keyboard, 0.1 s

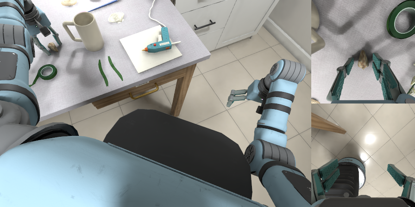R 353 604 268, 0 100 0, 93 0 -36, 120. L -430 525 516, -7 100 6, -67 0 -74, 52. Camera 1296, 0 90 43, 100 0 0

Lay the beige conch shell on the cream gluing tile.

L> x12
